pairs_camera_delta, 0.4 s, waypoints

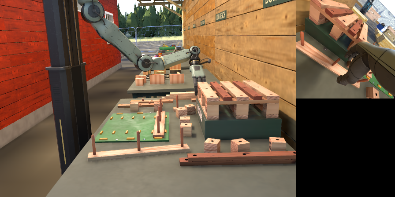R 322 -44 1680, 5 97 22, -1 22 -98, 80, tips 20 7 149, 27 106 150, 6 106 150, -16 106 146. Base. Camera 459, -5 -97 -22

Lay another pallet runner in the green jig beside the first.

position x=+2 y=+35 z=+8 rotation rx=+0.0 ry=+0.0 rz=-0.1 grip=+1 thumb thumb_x=+0 thumb_y=-1 thumb_z=+0 index index_x=+0 index_y=+0 index_z=+0 middle middle_x=+0 middle_y=+1 middle_z=+0 ring ring_x=+0 ring_y=+0 ring_z=+0 | base forward=+0 left=+0 turn_left=+0.0
